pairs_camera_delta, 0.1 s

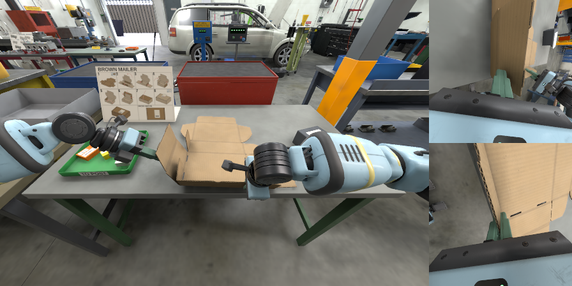R 109 142 480, -5 48 88, 3 -88 48, 3. L -179 45 462, 67 39 63, 75 -36 -56, 0. Base. Head 0 41. Camera 466, 0 -75 -66

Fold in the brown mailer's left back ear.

R: position x=-3 y=+3 z=+3 rotation rx=-0.5 ry=+0.6 rz=-1.5 grip=-2 | L: position x=+56 y=+1 z=+1 rotation rx=-2.0 ry=+0.3 rz=-0.4 | base forward=+0 left=+0 turn_left=+0.0
